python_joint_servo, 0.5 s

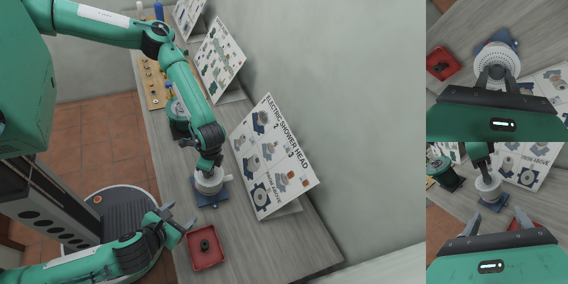R joints -25 17 15 126 60 -64 132, 419 -279 196, 62 53 -58, 65 -76 0, 76. L joints 72 -3 -104 70 -103 72 -142, 542 -134 151, 0 0 -100, 63 77 0, 36. Torso joints 843. Base. Camera 423 -547 915, 18 57 -81, 96 -26 3
right.servo_j([-0.440, 0.290, 0.264, 2.204, 1.043, -1.109, 2.311])
right.gripper.move(0.076)
left.servo_j([1.260, -0.061, -1.815, 1.225, -1.796, 1.263, -2.470])
left.gripper.move(0.036)
torso.move(0.843)
base.move(0.000, 0.000, 0.000)

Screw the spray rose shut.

left.servo_j([1.261, -0.059, -1.817, 1.226, -1.789, 1.250, -2.578])
left.gripper.move(0.048)
